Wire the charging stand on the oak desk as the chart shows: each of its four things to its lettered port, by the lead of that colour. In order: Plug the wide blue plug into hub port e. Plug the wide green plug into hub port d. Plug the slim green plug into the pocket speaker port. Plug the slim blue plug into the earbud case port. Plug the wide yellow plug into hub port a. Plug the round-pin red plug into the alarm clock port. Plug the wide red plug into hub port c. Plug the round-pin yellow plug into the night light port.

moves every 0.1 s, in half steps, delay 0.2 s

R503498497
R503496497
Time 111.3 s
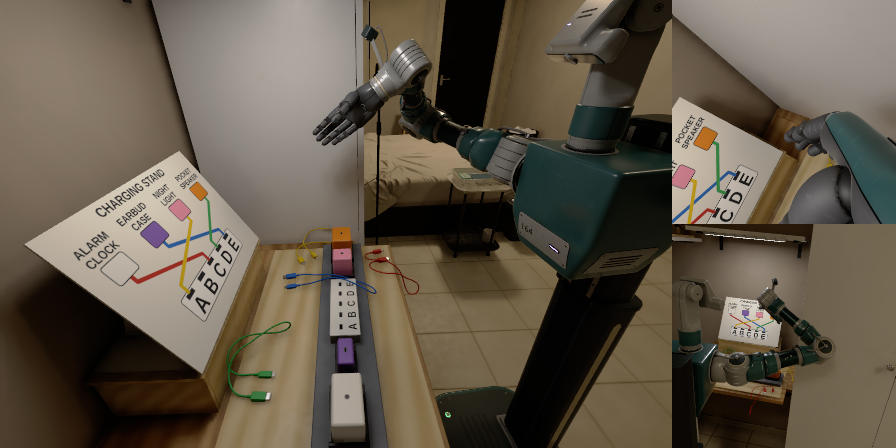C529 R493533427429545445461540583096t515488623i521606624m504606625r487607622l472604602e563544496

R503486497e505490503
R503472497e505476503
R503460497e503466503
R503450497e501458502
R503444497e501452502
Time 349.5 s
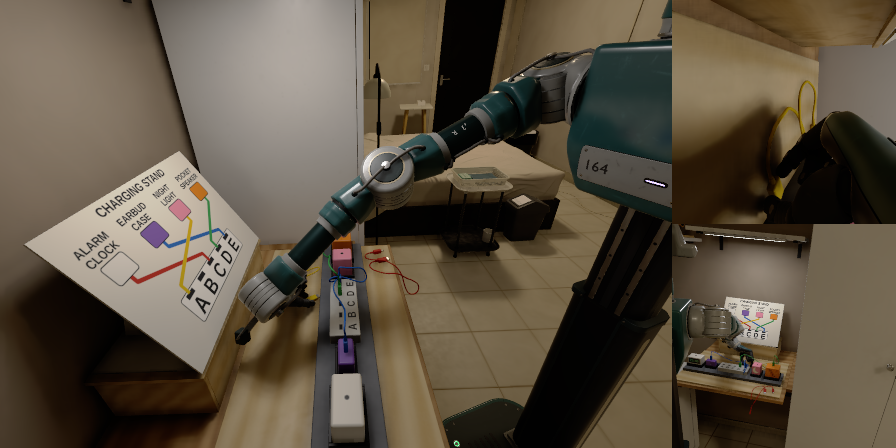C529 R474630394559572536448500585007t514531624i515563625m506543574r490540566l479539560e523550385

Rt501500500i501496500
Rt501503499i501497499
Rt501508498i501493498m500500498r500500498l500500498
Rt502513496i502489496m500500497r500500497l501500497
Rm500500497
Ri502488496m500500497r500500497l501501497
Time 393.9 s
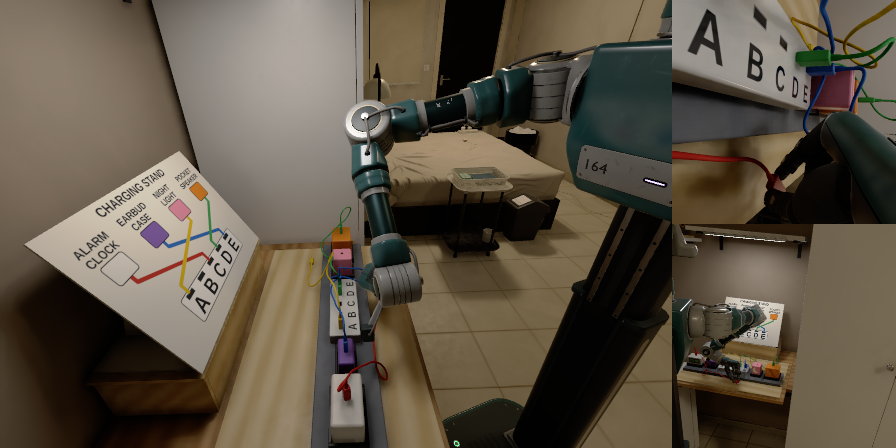C529 R523623392546575547429500571002t516535625i515561627m507544565r490542558l478541552e516532412

R502470490475538541500
R502478487474542547500
R499482487476544551500
R495482486478544551500
R494480484482542553500
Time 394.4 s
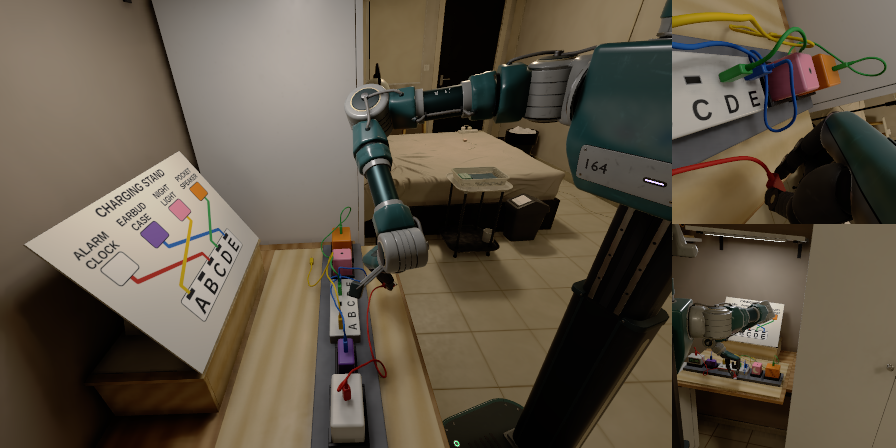C529 R522616388525595518456495589002t516536625i515562627m507544565r490542558l478541552e518527424

R491480484487540554500
R490480482491534559500
R488480481493530562500
R487482479496522565500
R484486479497516569500e487508437
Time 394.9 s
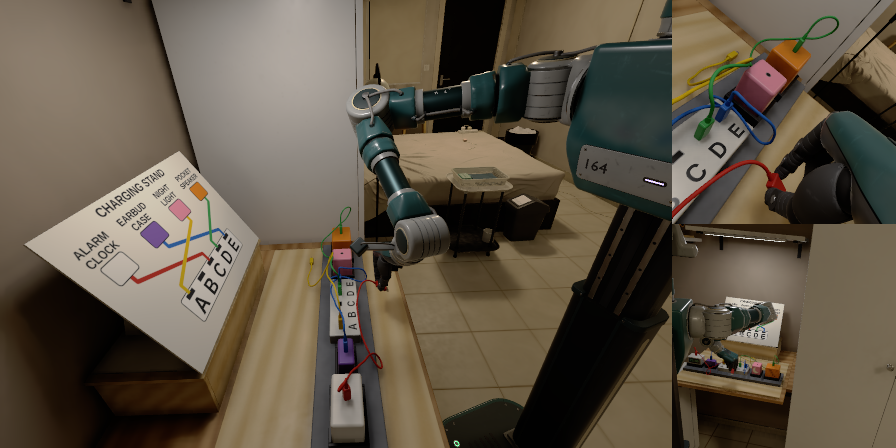C529 R518611384479598505489493599002t516536625i515562627m507544565r490542558l478541552e518528424

R483490480500508569500t500511496r500500499e487506421
R484492482500504567500e490506416
R480502486499498559500e496514423
R471510488498494552500t501511497e500516436
R462522493498496534500e502516463
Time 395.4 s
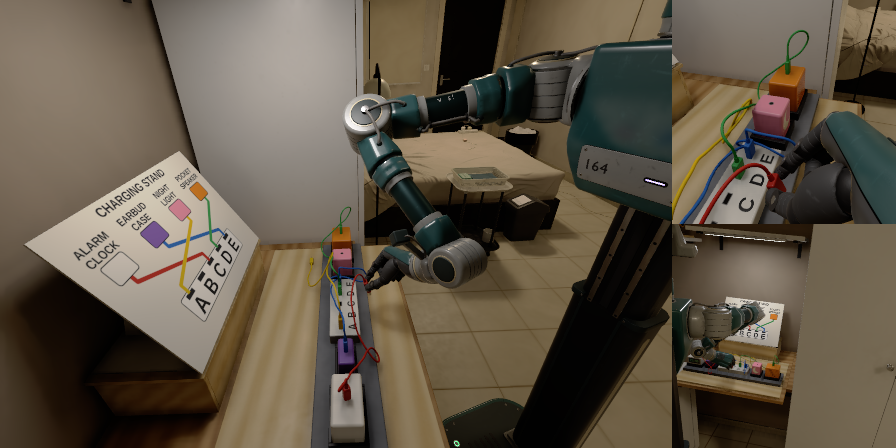C529 R511608379429571506501492600002t515536624i515562627m507544565r490542557l478541552e516531405

R459528499500498516500m500501499
R463520500t501513496i502486496l501500499
R470508497500500500500t501515495i502484495r500501499
R478500496t501513496i502486496m500500499l500501499
R485500498t502512497i502488497
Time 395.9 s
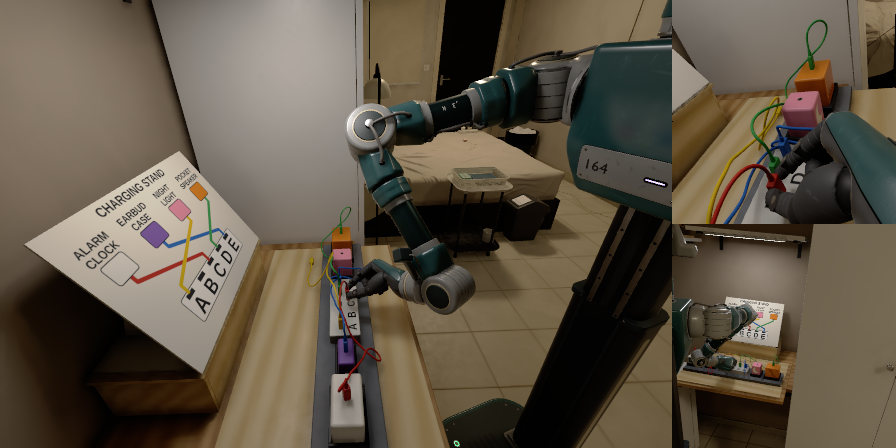C529 R500612379419558505500492600002t515536625i515562627m507545564r490542557l479541552e516533400

R493500498
Rm500500501
Rt501511496r500500501l501499501
hold
hold
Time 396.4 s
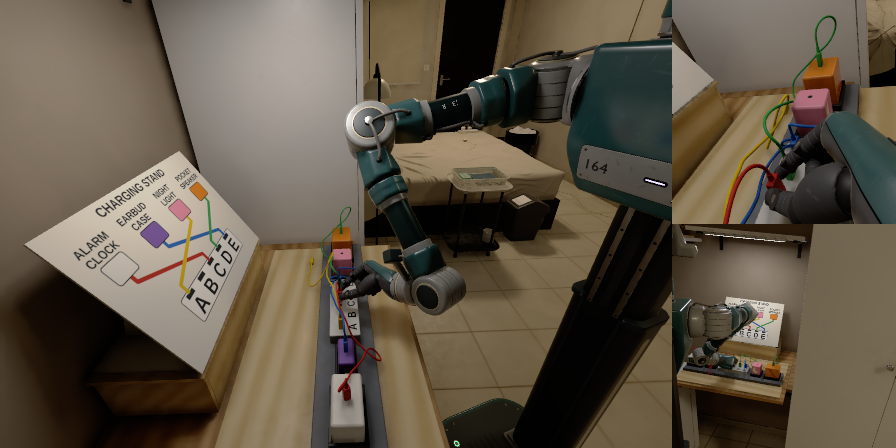C529 R498613379419559505500492600002t516536625i515562628m507545564r490543557l478542551e516532401

R502502499498504504500
R502504499497506505500
R502504499
R502502499498502501500
hold
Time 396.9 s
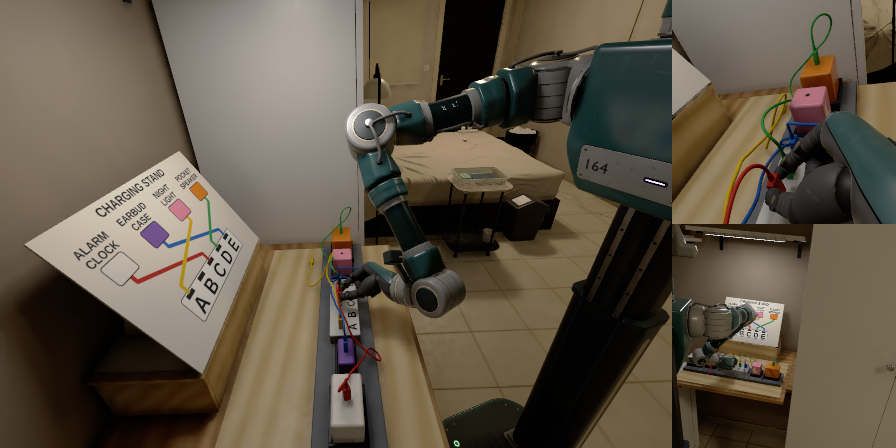C529 R498613379418557506503494600002t516536625i515562628m507545564r490543557l479541552e516534400

R502500499
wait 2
R503500497503502503500
R503502497504506505500
R503504497
hold
